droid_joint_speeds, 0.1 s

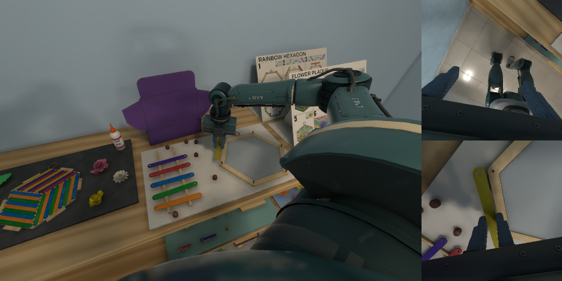R joints 78 70 -92 96 -96 76 -103, 440 -404 56, 0 0 -100, -78 -63 0, 17. L joints -13 127 45 132 -45 85 -121, 275 220 332, 0 0 -100, 0 -100 0, 110. Torso joints 410. Base. Head -41 42. Camera 92 -55 524, 56 -49 -67, -66 -75 0

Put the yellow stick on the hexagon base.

[-0.04, 0.04, -0.01, 0.00, -0.01, -0.06, -0.03, 0.90, 0.00, 0.00, 0.00, 0.00, 0.00, 0.00, 0.00, 0.00, 0.000, 0.000, 0.000, 0.00, 0.00, 0.00]
